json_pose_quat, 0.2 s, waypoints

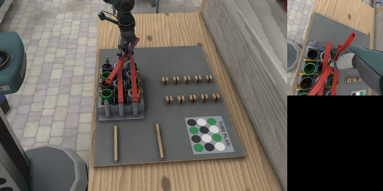R 534 -8 166, -33 -44 -83, 59 59 -55, 0, tips 34 53 117, 21 42 64, 5 48 120. Base. Camera 373 -868 843, 20 67 -71, 96 -26 2
{"arm": {"position": [0.534, -0.008, 0.166], "rotation": [0.075, -0.354, -0.889, 0.280], "gripper": 0.000, "thumb": [0.034, 0.053, 0.117], "index": [0.021, 0.042, 0.064], "middle": [0.005, 0.048, 0.120]}, "base": [0.000, 0.000, 0.000]}

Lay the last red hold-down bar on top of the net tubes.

{"arm": {"position": [0.509, -0.025, 0.167], "rotation": [0.046, -0.283, -0.913, 0.292], "thumb": [0.029, 0.051, 0.119], "index": [0.021, 0.041, 0.064], "middle": [0.005, 0.047, 0.120]}}
